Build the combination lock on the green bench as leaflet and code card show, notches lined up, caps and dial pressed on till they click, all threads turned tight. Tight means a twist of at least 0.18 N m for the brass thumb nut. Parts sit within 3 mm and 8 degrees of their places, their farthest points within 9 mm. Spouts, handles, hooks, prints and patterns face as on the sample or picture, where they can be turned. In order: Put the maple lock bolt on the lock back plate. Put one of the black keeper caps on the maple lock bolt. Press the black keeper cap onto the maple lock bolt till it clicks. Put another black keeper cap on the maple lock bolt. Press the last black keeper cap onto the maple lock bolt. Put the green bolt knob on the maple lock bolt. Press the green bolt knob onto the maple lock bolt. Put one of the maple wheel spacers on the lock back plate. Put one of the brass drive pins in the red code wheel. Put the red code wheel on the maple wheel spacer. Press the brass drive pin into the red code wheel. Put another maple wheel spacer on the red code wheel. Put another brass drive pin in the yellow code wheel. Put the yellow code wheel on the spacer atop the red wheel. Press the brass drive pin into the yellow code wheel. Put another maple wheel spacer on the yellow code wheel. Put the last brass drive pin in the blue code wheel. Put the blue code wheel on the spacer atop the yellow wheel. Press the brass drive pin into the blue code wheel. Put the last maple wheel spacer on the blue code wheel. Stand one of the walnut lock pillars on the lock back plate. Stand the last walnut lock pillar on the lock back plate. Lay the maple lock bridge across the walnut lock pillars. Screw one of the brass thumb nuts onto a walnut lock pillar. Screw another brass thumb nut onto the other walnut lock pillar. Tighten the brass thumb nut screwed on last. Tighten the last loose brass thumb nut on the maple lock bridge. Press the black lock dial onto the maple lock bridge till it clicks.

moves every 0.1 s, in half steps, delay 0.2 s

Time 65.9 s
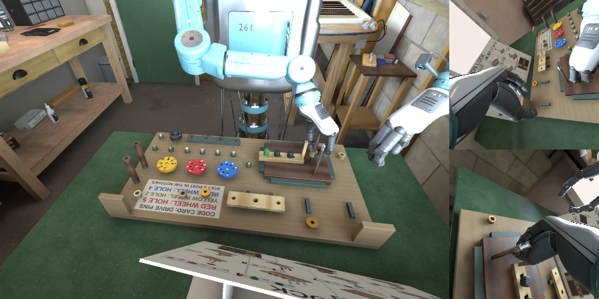C542 R561606369494600495559500419009t515535624i523555625m505562625e479549408 L580578334500600500590500544042t515482625i524425626m506425625e640512401

hold
hold
Rt500504499m500495498
Rt500499500i500499500m500499500
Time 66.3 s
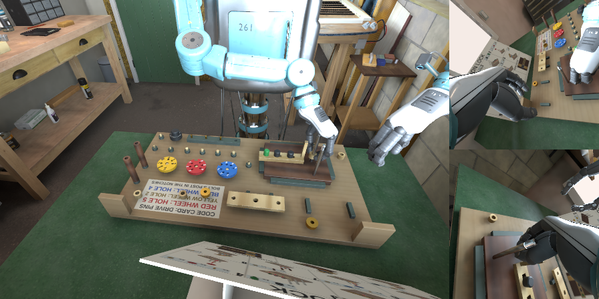C542 R561608369494600495559500419009t515535624i523555624m506562625e479550408 L580578334500600500590500544042t515482625i524425626m506425625e640512401

Ri500501500m500501500
Rt500498500i500502500m500502500
Rt500498500i500503500m500502500
Rt500497500i500504500m500503500
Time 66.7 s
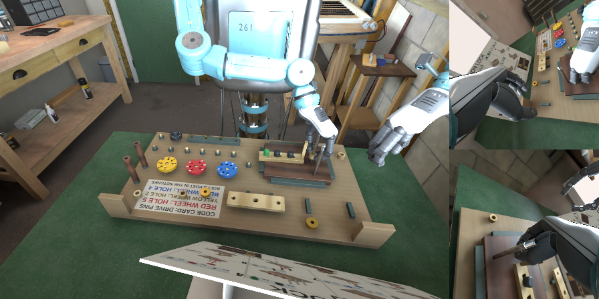C542 R561608369494600495559500419011t514533624i523555624m505563626e479550408 L580578334500600500590500544042t515482625i524425626m506425625e640512401

Rt500493500i500510501m500506500
Ri501509501
Rt501496500i501507501m501502500
Rm501499500
